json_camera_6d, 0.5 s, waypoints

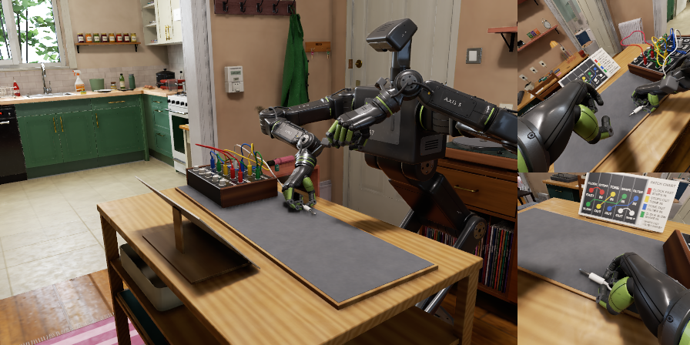R 137 111 1229, 29 94 -19, -85 16 -51, 2, tips 18 36 107, 18 61 108, 6 43 74, -10 40 66, -21 39 59. L 221 -57 1098, -19 88 43, 97 10 22, 12, tips 17 -27 107, 17 -66 108, 6 -43 74, -10 -40 66, -22 -39 59. Base. Camera 450, -3 -96 -27
{"right": {"position": [0.137, 0.111, 1.229], "rotation": [0.449, -0.305, -0.839, -0.846, 0.157, -0.510], "gripper": 0.002, "thumb": [0.018, 0.036, 0.107], "index": [0.018, 0.061, 0.108], "middle": [0.006, 0.043, 0.074], "ring": [-0.010, 0.040, 0.066], "little": [-0.021, 0.039, 0.059]}, "left": {"position": [0.221, -0.057, 1.098], "rotation": [-0.151, -0.458, 0.876, 0.970, 0.103, 0.222], "gripper": 0.012, "thumb": [0.017, -0.027, 0.107], "index": [0.017, -0.066, 0.108], "middle": [0.006, -0.043, 0.074], "ring": [-0.010, -0.040, 0.066], "little": [-0.022, -0.039, 0.059]}, "base": [0.000, 0.000, 0.000]}

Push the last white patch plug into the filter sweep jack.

{"right": {"position": [0.136, 0.111, 1.229], "rotation": [0.449, -0.306, -0.839, -0.846, 0.156, -0.510], "gripper": 0.000, "thumb": [0.018, 0.040, 0.103], "index": [0.019, 0.053, 0.104], "middle": [0.006, 0.043, 0.071], "ring": [-0.010, 0.040, 0.063], "little": [-0.021, 0.039, 0.056]}, "left": {"position": [0.221, -0.057, 1.098], "rotation": [-0.151, -0.459, 0.876, 0.970, 0.103, 0.221], "gripper": 0.013, "thumb": [0.017, -0.027, 0.107], "index": [0.017, -0.066, 0.108], "middle": [0.006, -0.043, 0.075], "ring": [-0.010, -0.040, 0.066], "little": [-0.021, -0.039, 0.060]}, "base": [0.000, 0.000, 0.000]}
